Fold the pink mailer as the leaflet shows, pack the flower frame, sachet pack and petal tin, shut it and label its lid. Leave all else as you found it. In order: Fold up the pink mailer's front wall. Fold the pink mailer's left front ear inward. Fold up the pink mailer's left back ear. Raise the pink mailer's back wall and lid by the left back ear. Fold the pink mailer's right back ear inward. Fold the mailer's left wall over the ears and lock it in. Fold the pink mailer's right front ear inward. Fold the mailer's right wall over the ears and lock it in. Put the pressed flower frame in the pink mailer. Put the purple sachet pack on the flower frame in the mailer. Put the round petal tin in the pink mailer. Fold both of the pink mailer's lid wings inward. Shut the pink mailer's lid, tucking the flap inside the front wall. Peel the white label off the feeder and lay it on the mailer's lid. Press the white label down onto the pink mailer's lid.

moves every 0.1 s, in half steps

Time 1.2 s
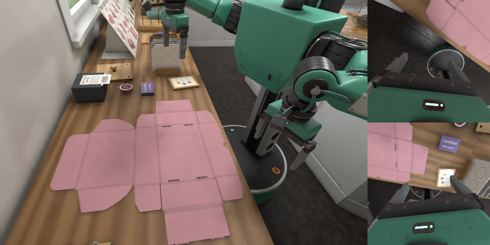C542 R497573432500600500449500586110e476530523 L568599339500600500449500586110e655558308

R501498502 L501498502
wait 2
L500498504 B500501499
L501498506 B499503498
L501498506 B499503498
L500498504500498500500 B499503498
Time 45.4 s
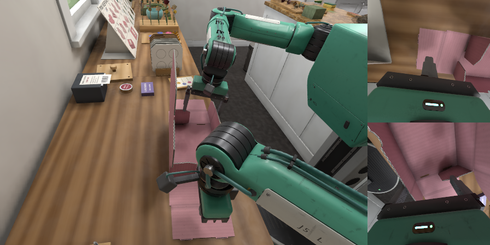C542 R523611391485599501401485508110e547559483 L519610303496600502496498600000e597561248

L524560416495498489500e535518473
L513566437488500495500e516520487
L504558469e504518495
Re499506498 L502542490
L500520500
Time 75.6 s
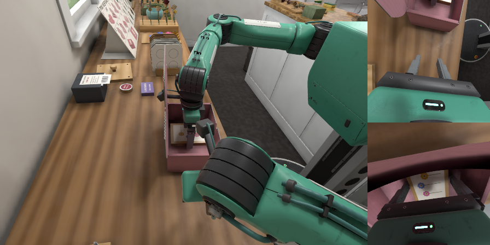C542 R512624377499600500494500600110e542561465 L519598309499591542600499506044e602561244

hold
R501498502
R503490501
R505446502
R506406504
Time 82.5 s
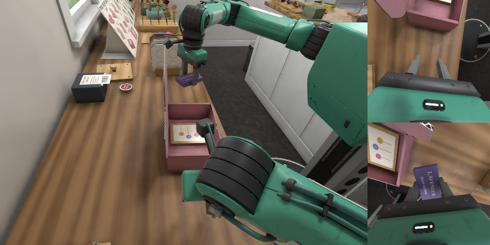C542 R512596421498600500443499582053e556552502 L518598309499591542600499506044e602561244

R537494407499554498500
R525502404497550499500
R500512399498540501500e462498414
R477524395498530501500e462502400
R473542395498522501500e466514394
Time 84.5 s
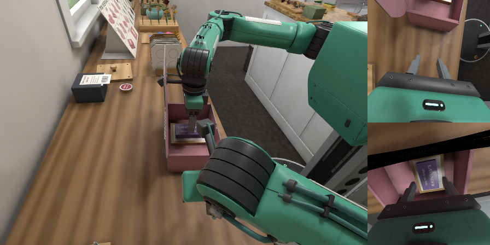C542 R513611376499600500495500600071e542558466 L519598309499591542600499506044e602561244

hold
hold
R506460524501502502507
R509428552e511462544
R505442588500506504500e521472579
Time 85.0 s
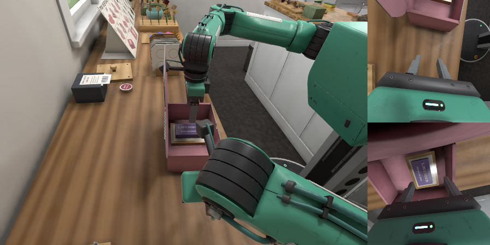C542 R513603381498600500496500600078e543553470 L518598309499591542600499506044e602561244

R498478618499508507500e530490602
R493496634499508507500
R493498634501510506500
R495498631501510506500
R493496630501508506500e557502599
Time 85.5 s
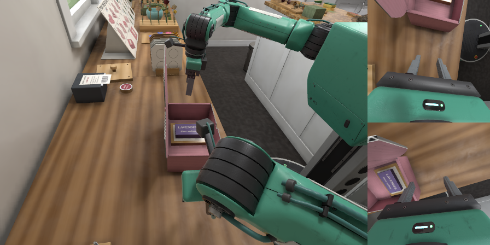C542 R512600416491600500504500600078e555553500 L518598309499591542600499506044e602561244

R476498625501508506500
R457500614502510508500
R430504601502510508500
R409502585501510506500
R390504548501508506500e476500472
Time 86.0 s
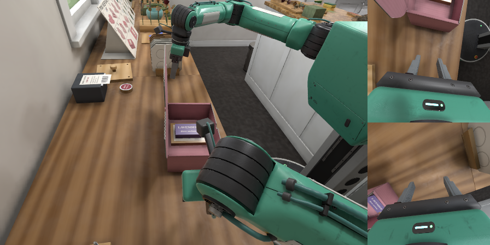C542 R494601447485599502514501599078e566555515 L518598309499591542600499506044e602561244

R377506509501506506500e453494439
R370506488501506506500
R369506486501506506500
R370506488501506506500
R373510489502506508500
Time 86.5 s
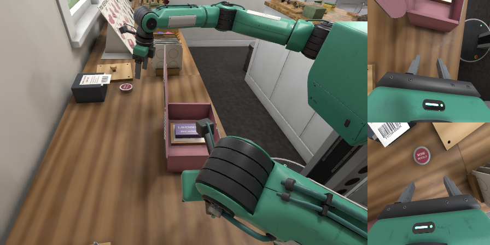C542 R462603447482598503519501598078e552556494 L518598309499591541600499506044e602561244

R392532490
R418550493501502506500
R455538496
hold
hold
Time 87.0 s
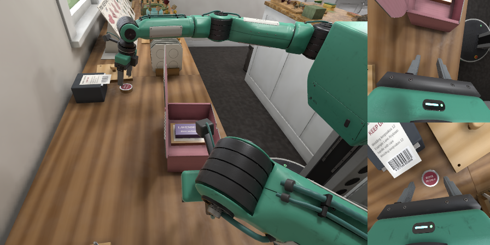C542 R443612446479598504521501598078e544561474 L518598309499591542600499506044e602561244

hold
hold
hold
hold
R503498501
R503504501
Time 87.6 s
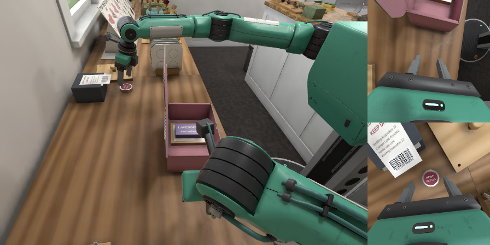C542 R443612445478598504521501598078e544561474 L518598309499591542600499506044e602561244

R500538504e495516487
R500568509e495530487
R501562506
R502536504500500500466
R503512501
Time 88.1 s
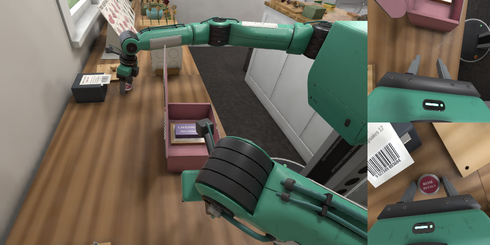C542 R443625447479598504520500598059e544566474 L518598309499591542600499506044e602560244

R504502500
hold
R503490501
R503450501
R504412500
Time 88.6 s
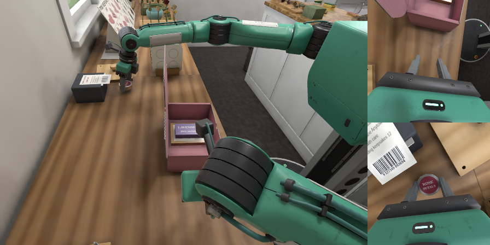C542 R443618446478598504520501598055e544564474 L518598309499591542600499506044e602561244

R505432502
R504476503
hold
hold
R539490502500486500500e518494552
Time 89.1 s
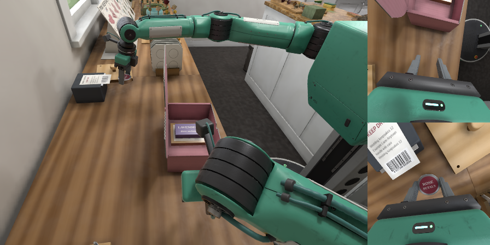C542 R444612446479598504519500598055e544561474 L518598309499591542600499506044e602561244

R577482505500470500500e534488602
R598480511500462500500
R612480508499456498500
R624476506499450498500
R632474508499446498500e564494598
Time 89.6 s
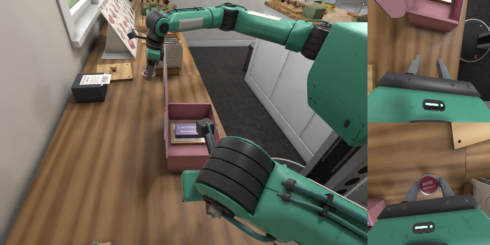C542 R472607448477597496479500598055e558559505 L518598309499591542600499506044e602561244

R634476507499444498500
R633476497501444497500
R625478481501444497500
R614480450501446497500
R601482421499446498500e499492498
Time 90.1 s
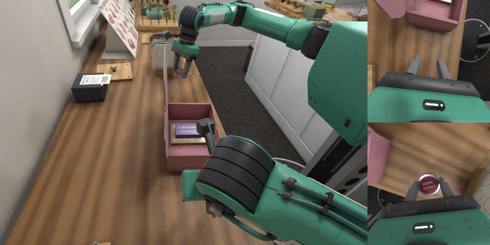C542 R502602444482597487438499578055e572558522 L519598309499591542600499506044e602561244

R569488395502446499500e467488465
R539492379502448499500e444490439
R521496370499450498500
R511498368500452500500
R510496367498452501500
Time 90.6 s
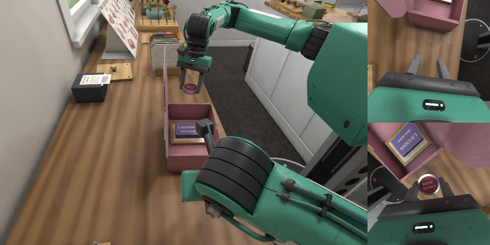C542 R513600407492598481407499536055e558556505 L518598309499591542600499506044e602561244

R511498368498454501500e440496392
R511498368498454501500
R511496368499454503500
R509498369501464502500
R508502372500478500500e471498378
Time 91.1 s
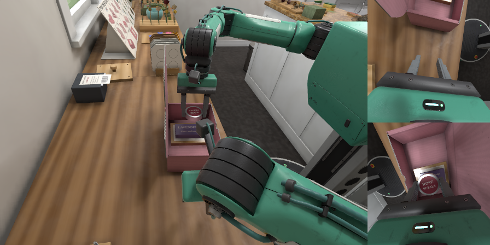C542 R515600371500598480400499497055e544556474 L518598309499591542600499506044e602561244

R503524384498490501500
R500552403
R496590439
R496608475e498554474
R498586496
